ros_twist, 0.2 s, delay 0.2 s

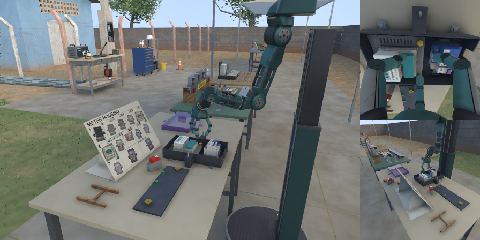R 424 173 109, -2 6 -100, -89 45 4, 63, tips 0 -40 152, 35 20 152, -34 20 152. Base. Camera 78 1389 646, 33 -88 -34, -94 -35 0

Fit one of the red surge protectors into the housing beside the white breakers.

twist: {linear: {x: 0.233, y: -0.163, z: -0.002}, angular: {x: 0.53, y: 0.08, z: 0.09}}
gripper: {position: 0.063}
thumb: {thumb_x: 0.000, thumb_y: 0.000, thumb_z: 0.000}
index: {index_x: 0.000, index_y: 0.000, index_z: 0.000}
middle: {middle_x: 0.000, middle_y: 0.000, middle_z: 0.000}
cmd_vel: {linear: {x: 0.000, y: 0.000}, angular: {z: 0.00}}
